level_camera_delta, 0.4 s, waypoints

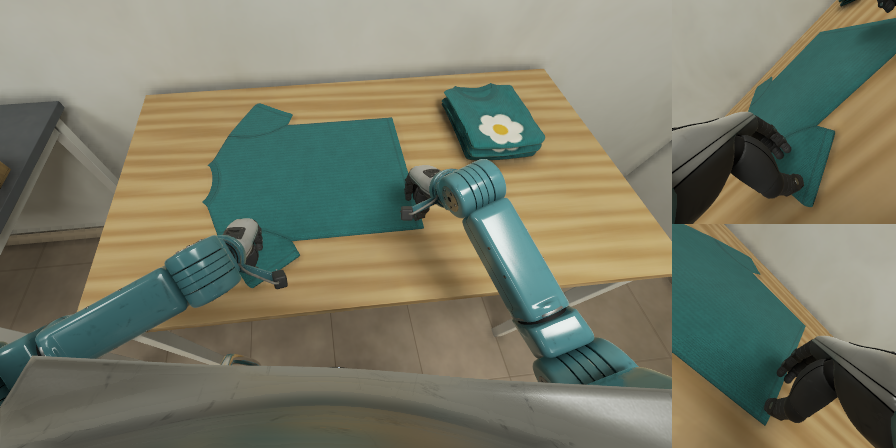R 168 548 370, 0 100 0, -10 0 99, 35, tips 15 22 124, 21 72 125, 4 72 125. L -156 548 248, 0 100 0, 10 0 -100, 35, tips 15 -22 124, 21 -72 125, 4 -72 125. Base. Camera 1401, 0 86 51, 100 0 0

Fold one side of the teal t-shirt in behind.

R497537498499499501499t500500500i500500500m500500501 L500537499501499499499t500500499i500500500m500500500
